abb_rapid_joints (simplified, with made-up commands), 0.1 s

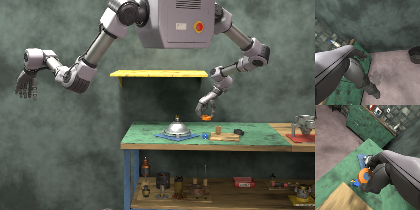R joints -22 57 98 89 -54 -67, 317 -460 129, -3 -1 -100, 53 85 -3, 45, tips 15 17 124, 23 76 125, 5 77 125, -12 42 56, -28 40 51. L joints 23 24 89 24 -75 -1, 592 425 273, 0 0 -100, -100 0 0, 96, tips 15 12 123, 26 -105 124, 5 -106 125, -16 -106 122, -40 -102 103. Torso joints 685. Base. Camera -1390 1046 530, 81 -56 -15, -57 -82 0
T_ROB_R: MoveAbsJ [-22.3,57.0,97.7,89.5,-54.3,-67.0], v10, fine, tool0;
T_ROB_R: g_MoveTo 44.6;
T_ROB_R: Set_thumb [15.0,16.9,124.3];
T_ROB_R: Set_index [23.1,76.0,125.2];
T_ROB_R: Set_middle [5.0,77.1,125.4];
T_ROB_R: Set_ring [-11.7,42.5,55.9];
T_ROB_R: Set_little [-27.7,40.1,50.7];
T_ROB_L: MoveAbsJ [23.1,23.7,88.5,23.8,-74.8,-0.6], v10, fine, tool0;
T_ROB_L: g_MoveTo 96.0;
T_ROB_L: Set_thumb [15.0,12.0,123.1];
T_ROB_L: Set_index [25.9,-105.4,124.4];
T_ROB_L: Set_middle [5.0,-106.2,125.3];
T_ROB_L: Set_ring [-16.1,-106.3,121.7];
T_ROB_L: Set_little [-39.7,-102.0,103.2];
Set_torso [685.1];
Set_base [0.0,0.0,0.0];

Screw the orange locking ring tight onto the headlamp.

T_ROB_R: MoveAbsJ [-12.4,49.2,99.6,77.9,-65.3,-56.6], v500, fine, tool0;
T_ROB_R: g_MoveTo 30.1;
T_ROB_R: Set_thumb [16.5,40.4,119.3];
T_ROB_R: Set_index [22.2,63.7,123.2];
T_ROB_R: Set_middle [5.0,64.6,122.3];
T_ROB_R: Set_ring [-11.6,42.5,55.8];
T_ROB_R: Set_little [-27.3,39.3,51.2];
T_ROB_L: MoveAbsJ [23.2,23.8,88.5,23.9,-74.8,-0.7], v10, fine, tool0;
Set_base [-0.1,0.1,0.0];
